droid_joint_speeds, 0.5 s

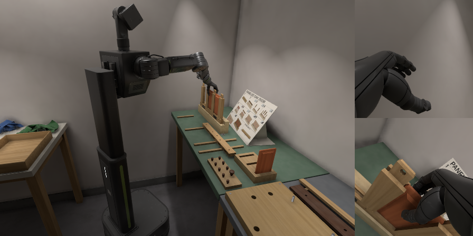R joints 95 14 -123 58 71 -54 83, 706 -140 231, 1 0 -100, 92 -40 1, 30, tips 12 18 105, 18 60 105, 4 61 105, -10 61 102, -23 63 92. L joints -3 32 -15 137 127 45 -64, 500 221 415, 95 -29 -12, -29 -66 -69, 62, tips 13 -2 104, 18 -77 105, 3 -77 106, -11 -78 102, -23 -78 91. Torso joints 924. Base. Camera -491 -989 640, 64 66 -39, 72 -69 0

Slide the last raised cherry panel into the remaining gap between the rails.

[0.24, 0.07, 0.11, 0.12, 0.13, -0.21, -0.15, 0.62, 0.000, 0.000, 0.000, 0.000, 0.000, 0.000, 0.000, 0.000, 0.000, 0.000, 0.000, 0.000, 0.000, 0.000, 0.000, 0.00, 0.00, 0.00, 0.00, -0.01, 0.00, 0.01, 0.23, 0.000, 0.000, 0.000, 0.000, 0.000, 0.000, 0.000, 0.000, 0.000, 0.000, 0.000, 0.000, 0.000, 0.000, 0.000, 0.002, 0.000, 0.000, 0.000]
